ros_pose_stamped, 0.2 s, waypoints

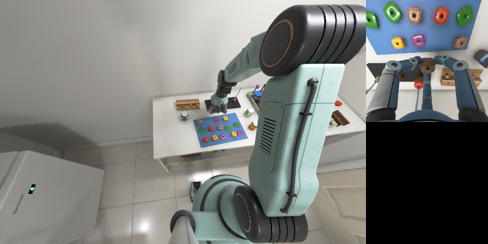R 480 13 96, 0 0 -100, 37 93 0, 29, tips 0 -21 147, 20 13 147, -20 12 146. Base. Camera 34 210 731, 49 0 -87, 1 -100 0
pose: {position: {x: 0.4797, y: 0.0128, z: 0.0964}, orientation: {x: 0.189, y: 0.982, z: 0.000, w: 0.002}}
gripper: {position: 0.0294}
thumb: {thumb_x: 0.0000, thumb_y: -0.0209, thumb_z: 0.1466}
index: {index_x: 0.0205, index_y: 0.0128, index_z: 0.1469}
middle: {middle_x: -0.0199, middle_y: 0.0119, middle_z: 0.1462}
base: {forward: 0.0000, left: 0.0000, turn_left: 0.000}

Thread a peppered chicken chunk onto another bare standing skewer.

pose: {position: {x: 0.5121, y: -0.0117, z: 0.1321}, orientation: {x: 0.186, y: 0.983, z: -0.001, w: -0.001}}
gripper: {position: 0.0142}
thumb: {thumb_x: 0.0000, thumb_y: -0.0159, thumb_z: 0.1445}
index: {index_x: 0.0142, index_y: 0.0084, index_z: 0.1443}
middle: {middle_x: -0.0156, middle_y: 0.0092, middle_z: 0.1444}
